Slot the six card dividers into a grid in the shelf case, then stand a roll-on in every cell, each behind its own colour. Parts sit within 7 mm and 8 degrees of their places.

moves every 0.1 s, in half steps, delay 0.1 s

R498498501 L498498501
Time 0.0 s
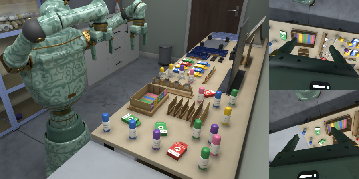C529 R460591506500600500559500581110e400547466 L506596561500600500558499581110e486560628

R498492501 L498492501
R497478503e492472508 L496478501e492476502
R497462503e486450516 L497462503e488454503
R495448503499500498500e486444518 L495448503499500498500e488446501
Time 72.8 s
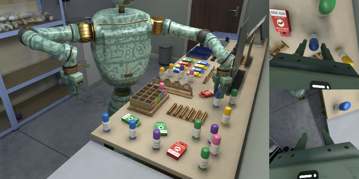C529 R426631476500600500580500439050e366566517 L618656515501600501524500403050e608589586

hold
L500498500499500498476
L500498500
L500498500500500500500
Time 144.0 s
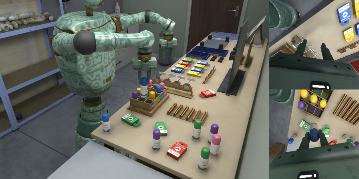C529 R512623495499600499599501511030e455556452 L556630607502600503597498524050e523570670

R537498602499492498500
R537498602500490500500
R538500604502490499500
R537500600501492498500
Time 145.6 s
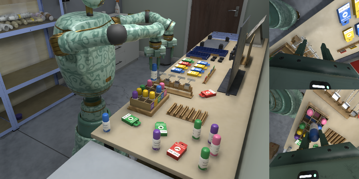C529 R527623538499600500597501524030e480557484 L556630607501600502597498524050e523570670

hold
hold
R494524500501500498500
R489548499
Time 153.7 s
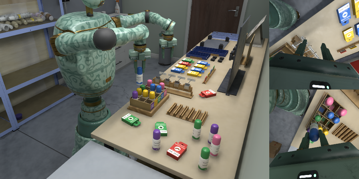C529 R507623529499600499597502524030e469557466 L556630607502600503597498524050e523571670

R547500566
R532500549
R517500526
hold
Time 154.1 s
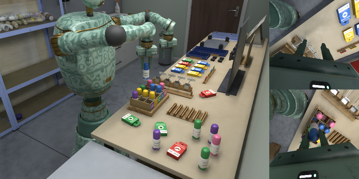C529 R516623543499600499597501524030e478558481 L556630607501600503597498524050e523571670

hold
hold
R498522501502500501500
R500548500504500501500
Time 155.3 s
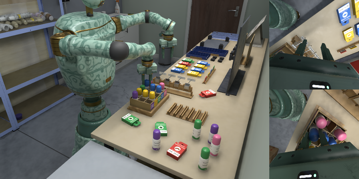C529 R516652543499600502597501524030e481575482 L556630607501600502597498524050e523571670

R498514499
R498504499
hold
hold
R500500500500500500519
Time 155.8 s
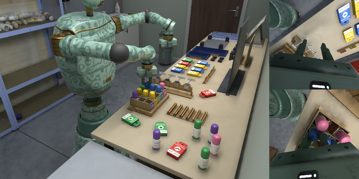C529 R516655543499600502597500524030e481578482 L556630607502600502597498524050e523571670

hold
hold
R498498501
R498486501
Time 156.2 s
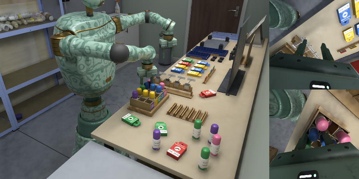C529 R516655543499600502597500524049e481578482 L556630607501600502597498524050e523571670

R500464500
R500444492
R499432480500502500500
R500442452500504500500
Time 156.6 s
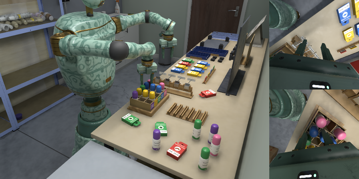C529 R516648542499600502597500524049e480573481 L556630607501600502597498524050e523571670

R504470420501506502500e468486442
R505490403501506502500
R506498397500506500500
R503500396498508501500
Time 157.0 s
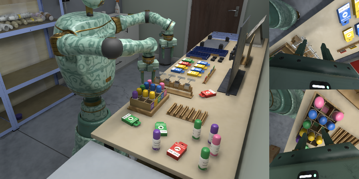C529 R517640527499600502598501520049e474568469 L556630607501600502597498524050e523570670

R504500398498508501500
R506498397500506500500
R506498397500506500500
R506500397498508501500
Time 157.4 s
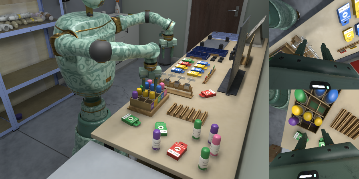C529 R519640503499600502599501515049e464567457 L556630607501600502597498524050e523570670

R506500397498508499500
R506498397499508498500
R504498398500508500500
R506498397498508501500
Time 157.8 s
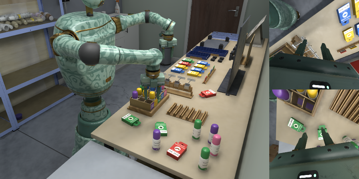C529 R520640480500600502600500509049e456567450 L556630607501600502597498524050e523570670

R506500397498506501500
R506500397500506500500
R506500397499508498500
R506500397498508499500
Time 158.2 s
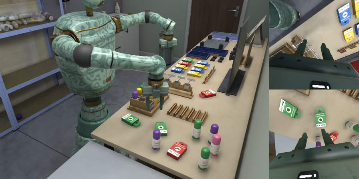C529 R521640457499600502600501504049e451568447 L556630607501600502597498524050e523570670

R506504397498508501500
R505516416498506501500
R505528449
R502526477
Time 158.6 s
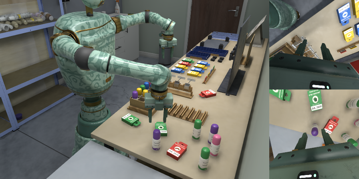C529 R522642435499600502600501498049e453571448 L556630607502600502597498524050e523570670

R500514494499500498500
R500502500
hold
hold
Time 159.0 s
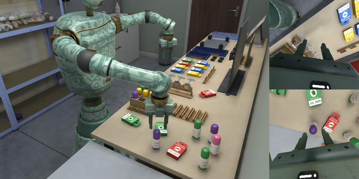C529 R523645432499600502600501498049e454574448 L556630607501600502597498524050e523570670

hold
hold
R501498502
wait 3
R495512497
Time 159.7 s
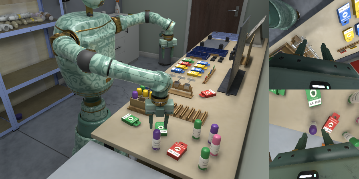C529 R523645432499600501600501498049e454574448 L556630607501600502597498524050e523570670

R491528496498500501500
R493544498
R496550499
R498540501
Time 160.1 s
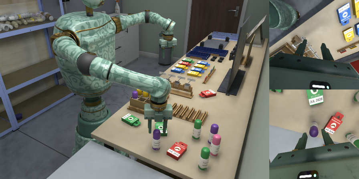C529 R522653431499600501600501498049e454577448 L556630607501600502597498524050e523570670

R500522500
R500508500
hold
hold
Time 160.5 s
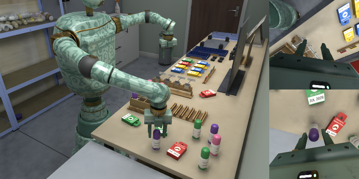C529 R522657431499600501600501498049e455580449 L556630607501600502597498524050e523570670

R498498501500502500476
hold
hold
hold
hold
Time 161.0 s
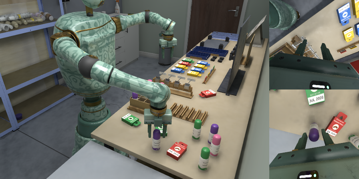C529 R522657431499600501600501497049e455580449 L556630607501600502597498524050e523570670

hold
hold
hold
R500486500
R500462500
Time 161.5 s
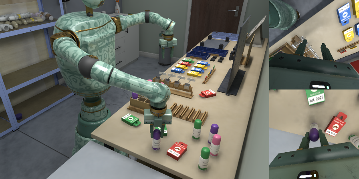C529 R522657431499600501600501497030e455580449 L556630607501600502597498524050e523570670

R498432501
R497408503500498500500
R497394505
R496392509
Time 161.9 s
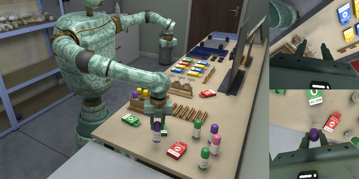C529 R522643431500600500600500498030e453572447 L556630607501600502597498524050e523570670

R492408533500498500500
R487436568500494500500
R483466591501490502500
R482486604502490501500
